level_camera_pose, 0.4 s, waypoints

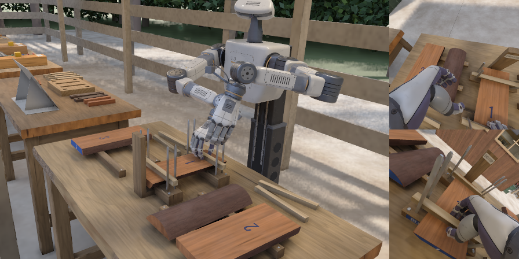R 61 602 1304, -1 100 -8, -76 -5 -65, 28, tips 15 24 124, 21 68 126, 4 67 125, -13 67 122, -27 66 109. L 71 426 1107, -26 86 43, 24 -37 90, 56, tips 15 -12 125, 21 -82 126, 4 -83 125, -13 -83 122, -27 -85 109. Base. Camera 688, 1 35 94, 100 -3 0
R515651576499600492424495435028t500500500i500500500m500500500r500500500l500500500 L518607527474586543524463590056t500500500i500500500m500500500r500500500l500500500 B500500500

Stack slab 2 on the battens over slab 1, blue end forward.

R509635577502600490417496444064t500482500i500518500m500519501r500520499l499523500 L516606527473586543522462590056m500500501
